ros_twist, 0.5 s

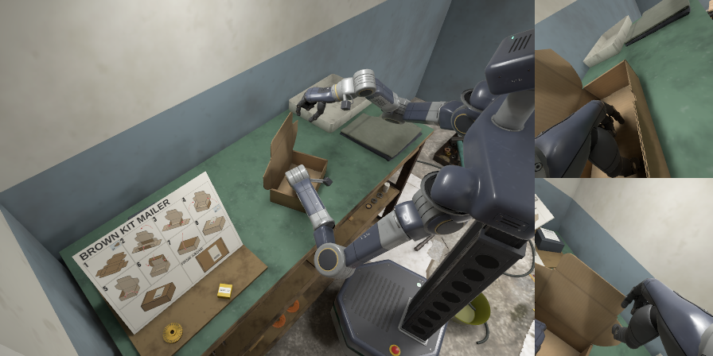R 581 -48 1122, 33 10 -94, 91 25 35, 19, tips 15 23 124, 15 70 125, 7 43 74, -10 40 66, -21 39 59. L 514 60 847, 0 -1 -100, -42 91 -1, 44, tips 15 -6 124, 15 -85 125, 7 -44 73, -10 -40 65, -21 -39 58. Base. Camera 159 822 1840, 38 -56 -74, -83 -55 -1

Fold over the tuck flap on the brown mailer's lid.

right_twist: {linear: {x: 0.097, y: 0.074, z: 0.007}, angular: {x: -0.05, y: 0.19, z: -0.19}}
right_gripper: {position: 0.014}
right_thumb: {thumb_x: 0.000, thumb_y: 0.008, thumb_z: 0.000}
right_index: {index_x: 0.000, index_y: -0.005, index_z: 0.000}
right_middle: {middle_x: 0.000, middle_y: 0.000, middle_z: 0.000}
right_ring: {ring_x: 0.000, ring_y: 0.000, ring_z: 0.000}
right_little: {little_x: 0.000, little_y: 0.000, little_z: 0.000}
left_twist: {linear: {x: 0.000, y: 0.001, z: 0.000}, angular: {x: 0.00, y: 0.00, z: 0.00}}
left_gripper: {position: 0.043}
left_thumb: {thumb_x: 0.000, thumb_y: 0.000, thumb_z: 0.000}
left_index: {index_x: 0.000, index_y: 0.000, index_z: 0.000}
left_middle: {middle_x: 0.000, middle_y: 0.000, middle_z: 0.000}
left_ring: {ring_x: 0.000, ring_y: 0.000, ring_z: 0.000}
left_little: {little_x: 0.000, little_y: 0.000, little_z: 0.000}
cmd_vel: {linear: {x: 0.000, y: 0.000}, angular: {z: 0.000}}
